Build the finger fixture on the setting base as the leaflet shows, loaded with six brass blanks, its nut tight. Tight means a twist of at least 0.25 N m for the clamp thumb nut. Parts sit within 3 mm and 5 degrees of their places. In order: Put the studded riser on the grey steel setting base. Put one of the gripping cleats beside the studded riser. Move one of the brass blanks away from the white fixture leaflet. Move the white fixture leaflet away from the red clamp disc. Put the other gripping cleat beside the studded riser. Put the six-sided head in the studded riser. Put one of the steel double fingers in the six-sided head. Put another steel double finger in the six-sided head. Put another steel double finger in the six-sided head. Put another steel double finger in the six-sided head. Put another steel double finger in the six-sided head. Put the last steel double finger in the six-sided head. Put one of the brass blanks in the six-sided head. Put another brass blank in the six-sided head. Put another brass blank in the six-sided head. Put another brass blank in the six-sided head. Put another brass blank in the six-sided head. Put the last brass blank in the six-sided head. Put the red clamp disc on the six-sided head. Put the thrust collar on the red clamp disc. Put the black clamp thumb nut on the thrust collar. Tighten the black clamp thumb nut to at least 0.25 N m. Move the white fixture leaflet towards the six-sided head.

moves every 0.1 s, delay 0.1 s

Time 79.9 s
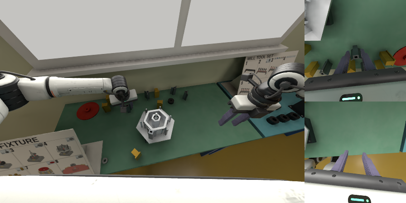C551 R588610304500600500600500499052e636536246 L462637344491597524406500466040e404548296 E501552

L499508502
hold
hold
L500500500
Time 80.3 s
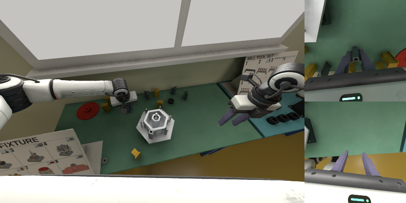C551 R588610304500600500600500499052e636536246 L461639345491596525406500467021e404549296 E501552

hold
L500499500
L501493499500501500500
L503486497500503500500
L506478492499511500500
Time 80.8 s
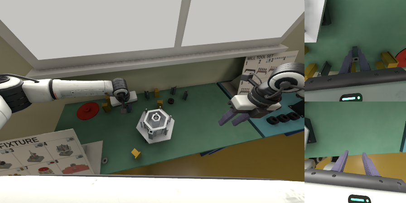C551 R588610304500600500600500499052e636536246 L462637345492597525405500468021e404548295 E501552

L510473486497519500500
L514471482496526500500
L516471479496531500500e493481498
L517471478497532500500e494481498
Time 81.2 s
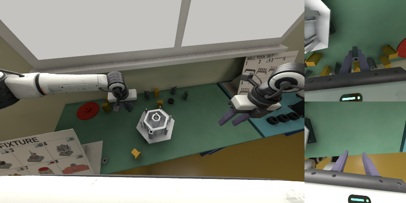C551 R588610304500600500600500499052e636536246 L467626338499598522400499500021e400541294 E501552

L517471478498532499500e494483497
L517471478498533499500
L517471478499533498500
L517472477500533498500
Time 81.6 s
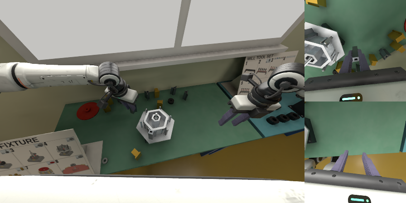C551 R588610304500600500600500499052e636536246 L474614328510598516413501549021e397534293 E501552

L517472477501533497500
L516475477502532497500
L515479477502531497500
L513486478503529498500
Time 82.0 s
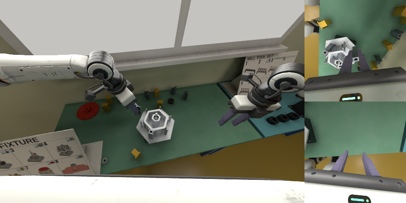C551 R588610304500600500600500499052e636536246 L481602318521597511446502584021e395531291 E501552

L511493479503525499500
L507500484501518500500
L504504489500512500500
hold
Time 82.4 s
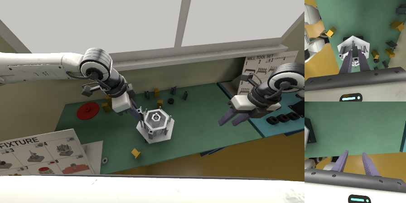C551 R588610304500600500600500499052e636536247 L485600310525597506477500597021e395532292 E501552

hold
hold
L500502500500500499500e500497499
L499505500e500501499
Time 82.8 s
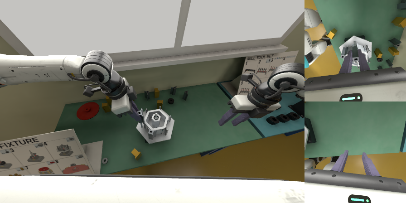C551 R588610304500600500600500499052e636537246 L486601309525597505480500598021e395531291 E501552

L499506500e499502499
L500506500e500502500
L500507500
L500509500
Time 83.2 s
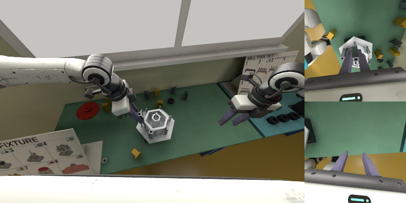C551 R588610304500600500600500499052e636536246 L485604309526596505480500598021e395533291 E501552

L500515500
L500518500
L500520500
L500519500
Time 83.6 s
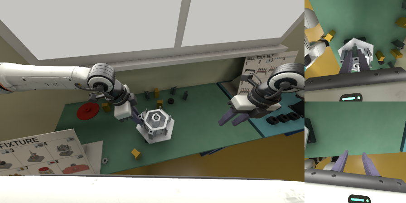C551 R588610304500600500600500499052e636536246 L485611309526596505480500598021e395537291 E501552

L500515500
L500511500
L500508500
L500505500
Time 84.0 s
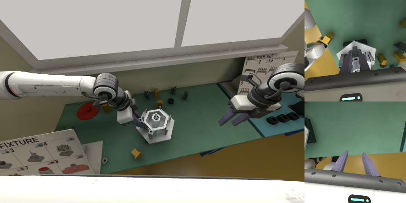C551 R588610304500600500600500499052e636536246 L485618309526597505480500598021e395540292 E501552

L500502500
hold
hold
L500499500
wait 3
L500500500500500500510
L500500500500500500509
hold
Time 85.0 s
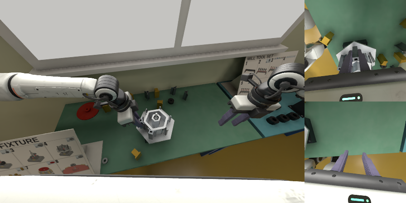C551 R588610304500600500600500499052e636536246 L485618309526596505480500598021e395540292 E501552

hold
hold
hold
L499498500
L498492499
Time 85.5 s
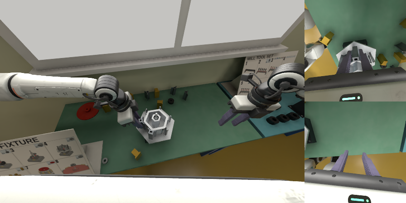C551 R588610304500600500600500499052e636536246 L485618309526596505480500598030e395540291 E501552

L496485499
L494479499
L492480501501502501510
L491488506503506502500
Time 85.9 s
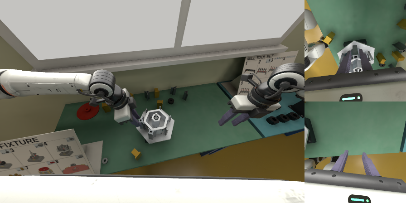C551 R588610304500600500600500499052e636536246 L483611309526596506481499598030e393536290 E501552

L487498513504511504500
L482505523507517507500
L477509530509522510500
L475512534510526511500
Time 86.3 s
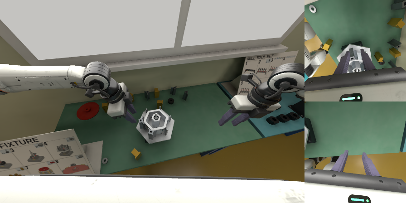C551 R588610304500600500600500499052e636536246 L477611317519598509502490599040e392535289 E501552

L475513537510528512500e504497504
L474513537510528513500e505495504
L474512538509527514500
L474512538508527514500
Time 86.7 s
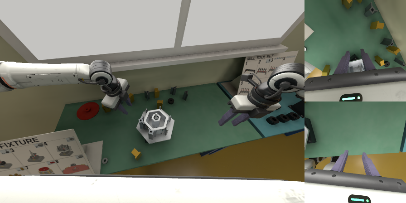C551 R588610304500600500600500499052e636536246 L465617333507598518544481587040e394534291 E501552

L475512538507528515500
L474512537506528516500
L475512536505526515500
L478512533504522513500
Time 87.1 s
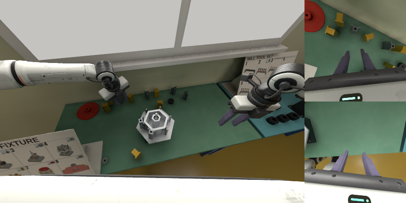C551 R588610304500600500600500499052e636536246 L454622349494596527580488559040e398534293 E501552

L482511527502518511500
L489508519501512508500
L494506512501506504500
L497503505
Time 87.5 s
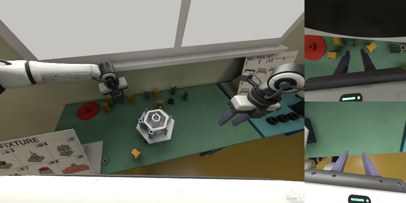C551 R588610304500600500600500499052e636536246 L447626360487594532592500539040e401536295 E501552

hold
hold
hold
L499506501
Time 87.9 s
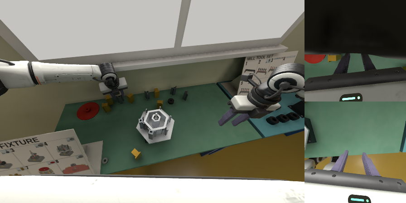C551 R588610304500600500600500499052e636536247 L447627361487594532593500538040e401536295 E501552

L497514504
L496521506
L497524508500500501500
L498521507
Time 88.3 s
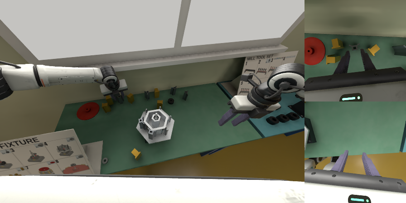C551 R588610304500600500600500499052e636536247 L445634363487594532592500538040e403540297 E501552

L498516505500500500460
L499508503
hold
hold
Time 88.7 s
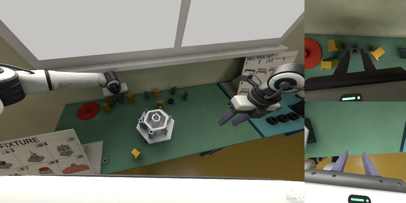C551 R588610304500600500600500499052e636536246 L445639365486594531592501538040e405543297 E501552

hold
hold
L500499500
L501493498
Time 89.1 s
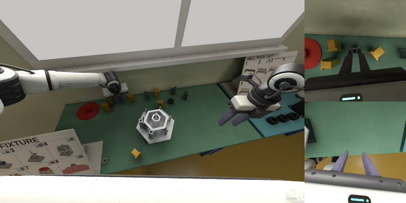C551 R588610304500600500600500499052e636536246 L445639365487594532592500538021e405543297 E501552

L504484495
L513474488500499500500
L522468479500497500500e501480502
L530465471500496500500
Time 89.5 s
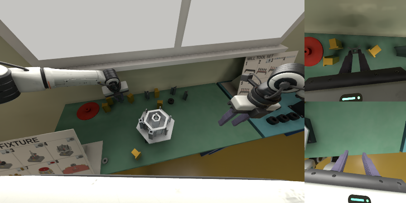C551 R588610304500600500600500499052e637536246 L449631361486594531592500539021e404537297 E501552

L535465466500496500500
L539465464501495501500
L540465463500495501500
L541465462500495500500
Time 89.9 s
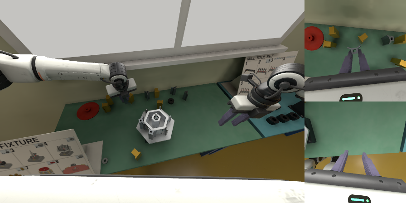C551 R588610304500600500600500499052e636536246 L464616346484593531589500546021e410529300 E501552

L540465462500494500500
L540466462501494500500
L541466462501495500500
L542467462500495501500
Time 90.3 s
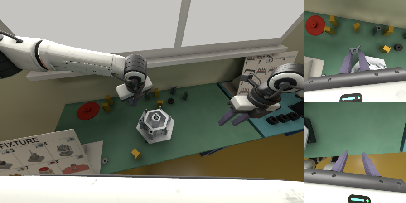C551 R588610304500600500600500499052e636536246 L482601329481593531585500553021e423522303 E501552

L542469462500495501500e547479503
L542475463501495500500e547482500
L541482465501495499500
L539495468499495499500
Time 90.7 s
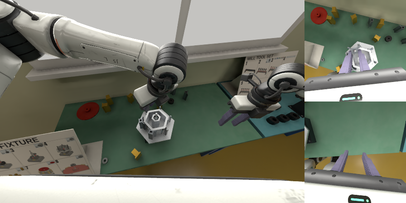C551 R588610304500600500600500499052e636536247 L500589313478593530580500560021e444515304 E501552

L538508472499496499500
L535521475499496499500
L530527478499497499500
L520524485499498499500
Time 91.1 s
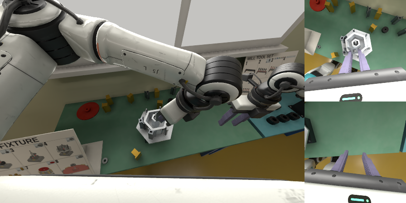C551 R588610304500600500600500499052e636536247 L516594301476593527576500565021e462520302 E501552

L510517493
L503509498
hold
L500499499
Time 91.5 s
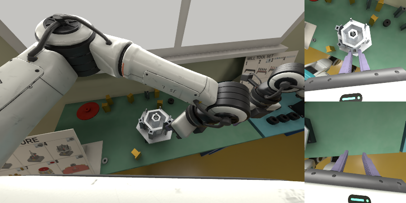C551 R588610304500600500600500499052e636536246 L520601298477594526575500566021e465522302 E501552

hold
hold
L499500500499500499500
L499502500
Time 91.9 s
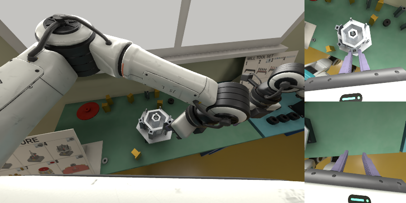C551 R588610304500600500600500499052e636536246 L520601298478594525575500566021e464522302 E501552

L499502500
L500502500
L500504500
L500506500500499500500
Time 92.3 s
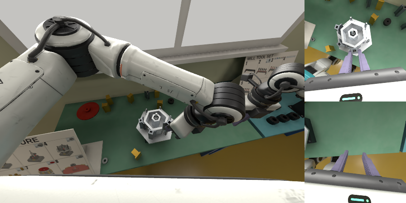C551 R588610304500600500600500499052e636536246 L520602298478594525575500566021e464523302 E501552

L500507500
L500509500
L500514499
L500519499
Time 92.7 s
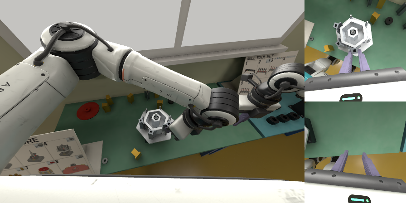C551 R588610304500600500600500499052e636536246 L520607298478594525575500567021e465526302 E501552

L500520500
L500519500
L500515499
L500511500
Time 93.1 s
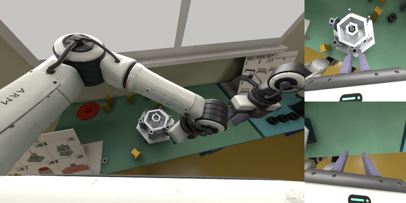C551 R588610304500600500600500499052e636536246 L520616298478594525575500567021e466530302 E501552

L500508500
L500505500
L500502500
hold
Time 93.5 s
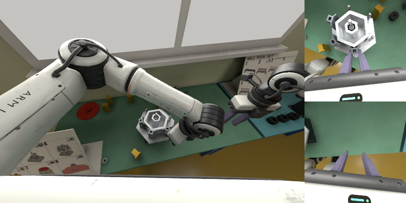C551 R588610304500600500600500499052e636536247 L520618298478594525575500567021e466532302 E501552

hold
L500499500
hold
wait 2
R498501506500504501488 L500500500500500500510
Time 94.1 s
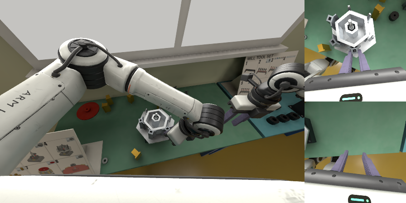C551 R588610304500600500600500499052e636536246 L520618298478594525575500567021e466532302 E501552

R496502513500510502500
R493504523500517505500
R489506533500523507500
R487508540500528509500
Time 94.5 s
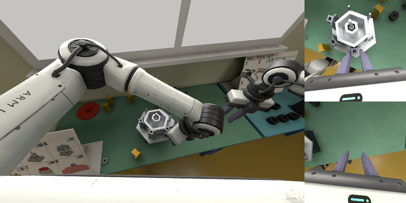C551 R585611314493600501596507474040e634538253 L520618298478594525575500567031e466532302 E501552

R486508543500532510500 L500499500
R486508545499533510500 L500493500
R485508546497532510500 L500486500
R485508546496532511500 L500480500
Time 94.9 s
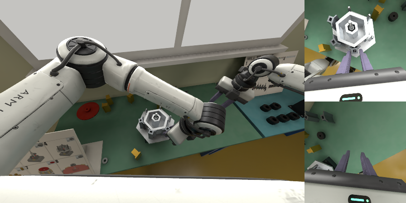C551 R579615334479598504571518432040e628541265 L520615298478594525575500567031e466530302 E501552

R486508546495532511500e482505527 L498477500499501500500
R486508545494532511500e480507526 L488482502498503500500
R486507546493532511500e477509526 L476489504497505500500
R485508546492531512500 L462495506495507499500
